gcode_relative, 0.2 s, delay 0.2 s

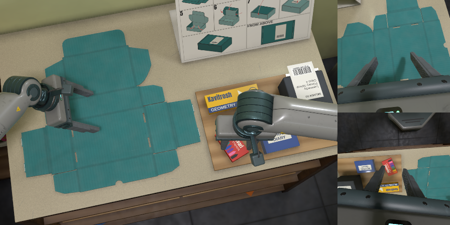R 501 -240 202, 0 0 -100, 23 97 0, 53. L 715 114 77, -1 -50 -87, -100 2 0, 100. Base. Camera 255 -6 1324, 31 -7 -95, -22 -97 0

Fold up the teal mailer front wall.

T1 G91 G1 X-3.0 Y47.4 Z-22.3 A0.0 B-0.5 C-12.2 S0.0
T2 G91 G1 X0.0 Y0.0 Z-10.4
